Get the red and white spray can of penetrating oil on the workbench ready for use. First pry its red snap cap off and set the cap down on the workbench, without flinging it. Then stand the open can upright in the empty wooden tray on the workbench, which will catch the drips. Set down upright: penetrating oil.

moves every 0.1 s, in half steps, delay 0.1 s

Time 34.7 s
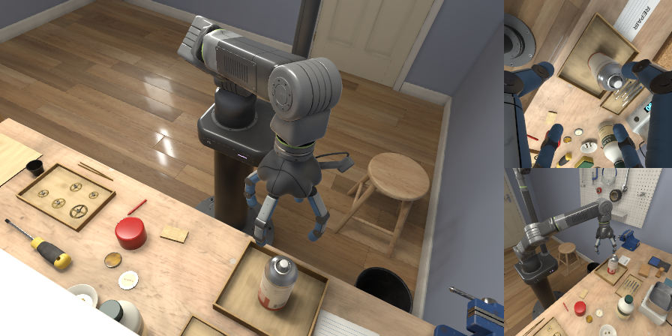C549 R524626330502599485441489420112t500436646i563500646m500564646r436501646e483594416

done
